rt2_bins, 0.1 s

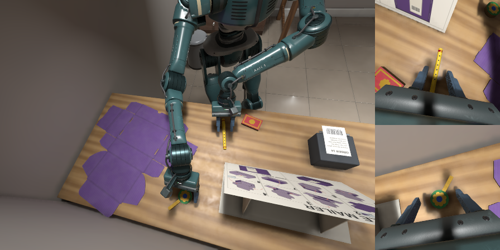R 660 -452 58, 41 -20 -89, -47 -88 -2, 87. L 445 -214 56, 43 -15 -89, -30 -95 1, 44. Base. Camera 750 -366 726, -48 0 -88, 24 96 -13

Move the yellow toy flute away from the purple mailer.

0 129 127 117 128 128 128 53 128 128 117 128 128 128 154 128 128 128
